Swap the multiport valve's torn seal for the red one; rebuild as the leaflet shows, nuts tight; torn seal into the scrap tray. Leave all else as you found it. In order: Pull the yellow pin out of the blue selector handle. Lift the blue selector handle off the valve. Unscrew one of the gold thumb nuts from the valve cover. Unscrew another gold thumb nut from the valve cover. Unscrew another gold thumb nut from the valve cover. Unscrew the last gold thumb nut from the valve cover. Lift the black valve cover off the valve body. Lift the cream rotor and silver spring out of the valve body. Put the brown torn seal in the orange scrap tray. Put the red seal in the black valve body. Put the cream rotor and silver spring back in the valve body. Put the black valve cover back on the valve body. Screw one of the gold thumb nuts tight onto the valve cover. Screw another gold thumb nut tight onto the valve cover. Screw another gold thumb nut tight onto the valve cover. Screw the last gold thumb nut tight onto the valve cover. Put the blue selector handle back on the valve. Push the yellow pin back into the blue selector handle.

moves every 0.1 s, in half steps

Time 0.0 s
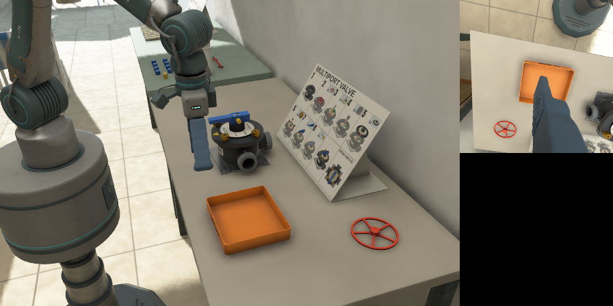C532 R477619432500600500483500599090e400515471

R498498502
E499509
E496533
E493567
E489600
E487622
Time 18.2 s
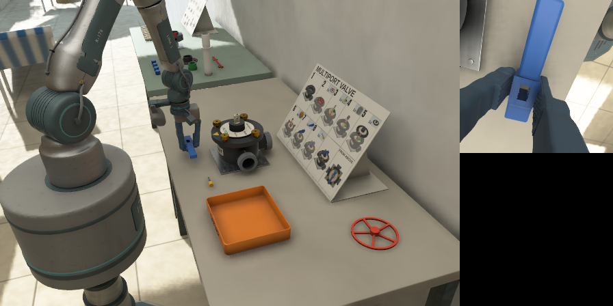C532 R451685544498600499404498473029e431531517

R499538498
R499532498
R499522498
R499512498500500500515
R499504498
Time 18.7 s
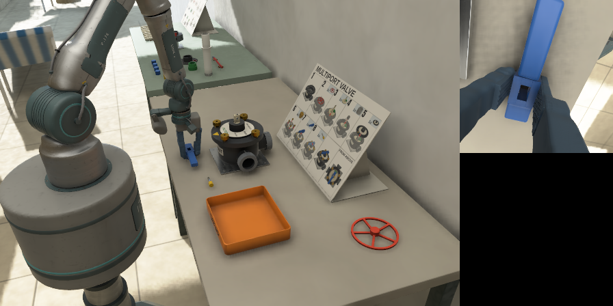C532 R451692544498600499404498473029e435537522

hold
hold
hold
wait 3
R495488496
R491474495
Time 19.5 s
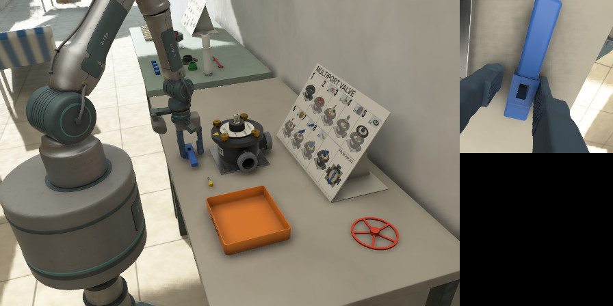C532 R450691544498600499404498473044e435536522

R493454496
R497440497500506500491
R504430499500522500500
R510422501500538500500
R520412502500562502500
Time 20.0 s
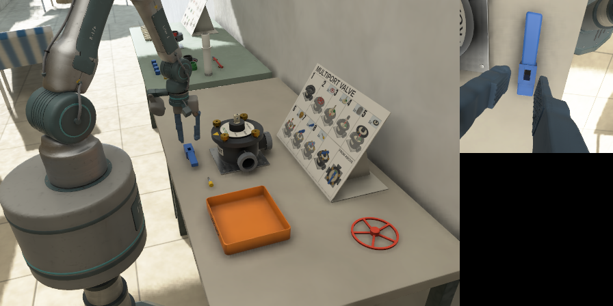C532 R451676544498600500401498488035e427525512

R526408501500582504500
R530428501500596504500
R531454502501606504500
R534472504501610504500
R534480504504612502500
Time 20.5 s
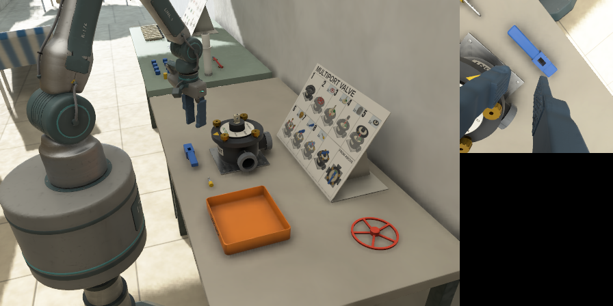C532 R460659545496600504436494577035e424519501

R533484501504612501500
R532484501504610500500
R535486502504610499500
R536488503504610499500
R536492501504612498500
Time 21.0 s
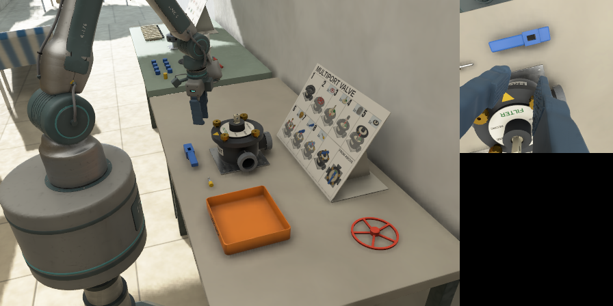C532 R470656546503600509534490594035e425518498

R534496501503612497500
R534498500504610495500
R535498501503610495500
R534496498502610494500
R532496498500606496500
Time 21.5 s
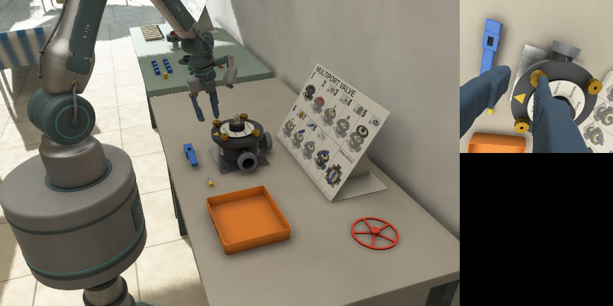C532 R479656547513599503597486520035e426520501

R529504499501594496500
R524514497500578496500
R512526497500548496500
R503532497499520498500
R499524498
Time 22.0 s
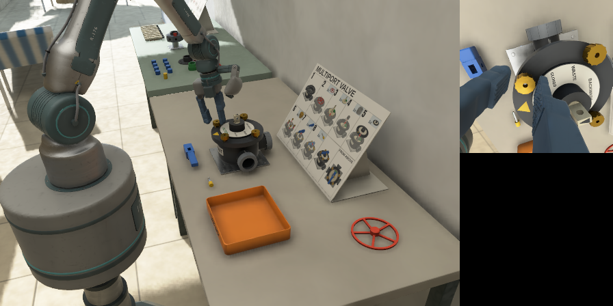C532 R484662547515599495595485473035e431525506

hold
R497498497
hold
hold
hold
R495498498500500500494
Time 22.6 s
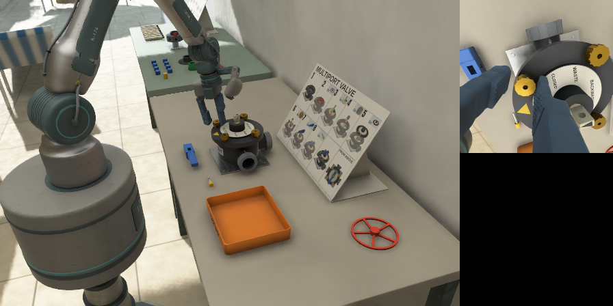C532 R484663547515599495595484473035e432525507

R493500498500500500465
R495500498
hold
hold
R497500497500494500500
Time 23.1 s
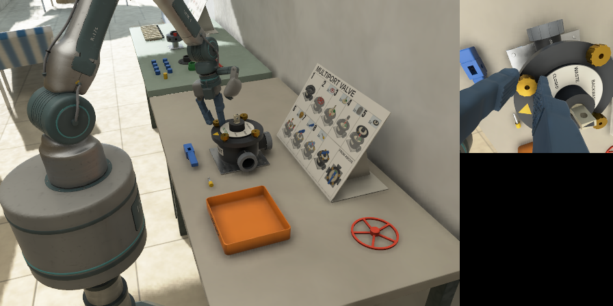C532 R483663547515599495595484473024e432525507

R498500501500460500500
R498500505500426500500
R496500509500408500500
R495500508500404502500
R493500507500404502500
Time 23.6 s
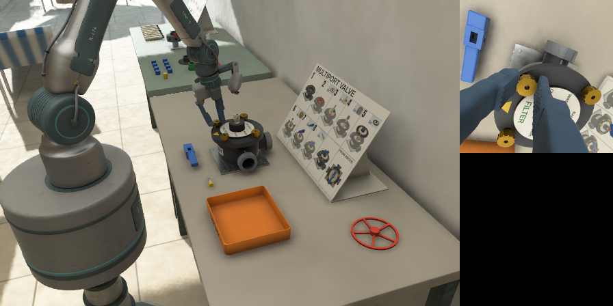C532 R483663549515599505593484534024e432524505

R491500508500406500500
R490500506500406500500
R489500505500412500510
R491500503500444500505
R496500501500478500500
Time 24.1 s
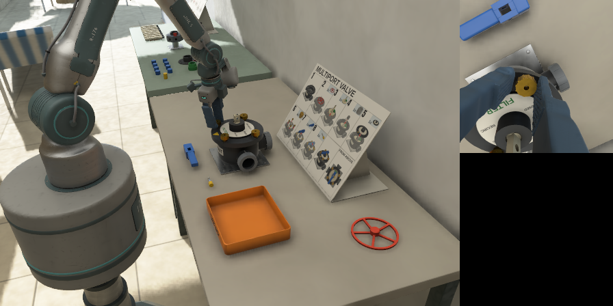C532 R481663551507599514545484588030e433524503

hold
R496496498
R480496497
R465496504
R474498515
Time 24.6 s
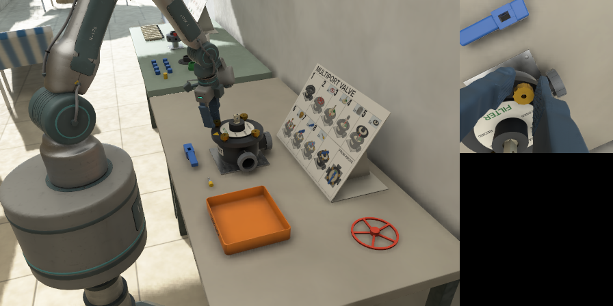C532 R478663553507599514543484589030e432523503

R501498518
R540498502
R563498478
R546496467
R505496469
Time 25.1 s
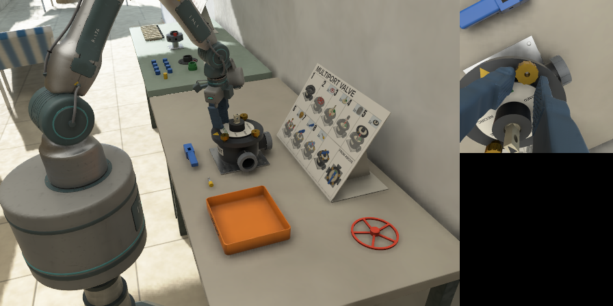C532 R486663549506599514543485589030e436526503

R458496494
R434496517
R449498527
R491498524
R541498504
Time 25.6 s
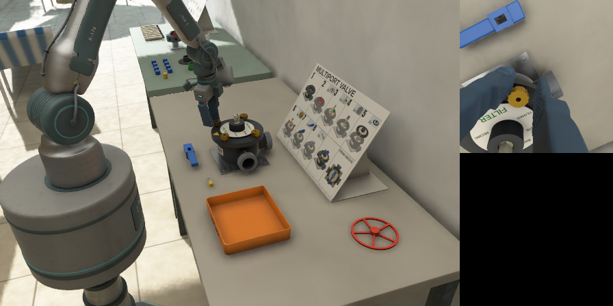C532 R478663554506599513543485589032e432524505

R563500478
R546498467
R504496470
R458496494
R434496517
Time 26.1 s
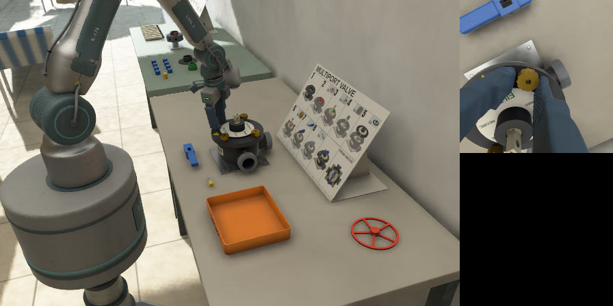C532 R482663551507599515543484589030e434524502

R449496527
R491498524
R540498502
R563498478
R546496467
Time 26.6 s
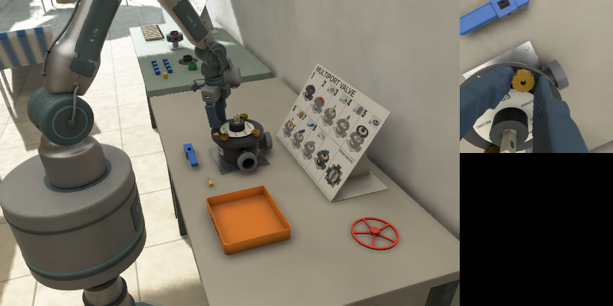C532 R484663552506599513543485589032e435526504

R504498470
R458496494
R434496517
R448496526
R491498524
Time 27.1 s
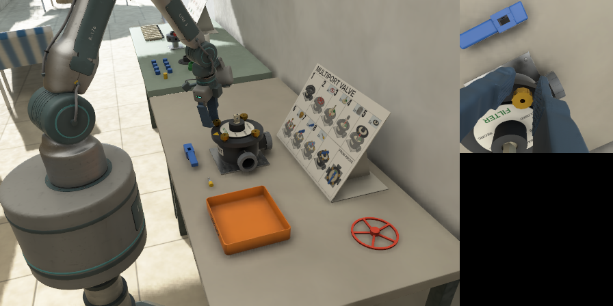C532 R477663554507599514543484589030e431523504

R541498504
R563500478
R546498467
R507496468
R473496485
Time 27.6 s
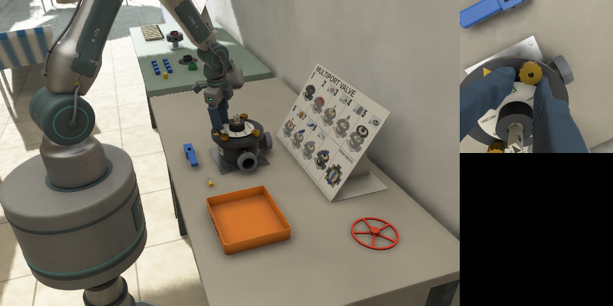C532 R486663549507599515543484589030e436525502

R462496501
R464498498
R479498492
hold
hold
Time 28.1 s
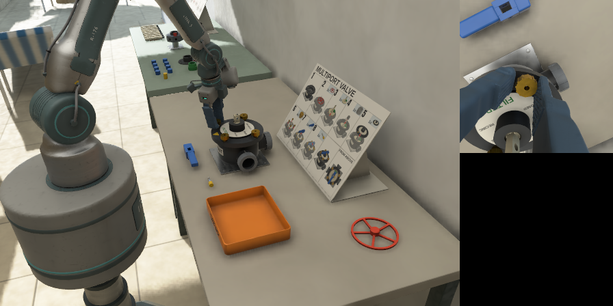C532 R482663551508599515543483589030e433524502

R475498496
R462498506
R473498518
R497500523
R524500509
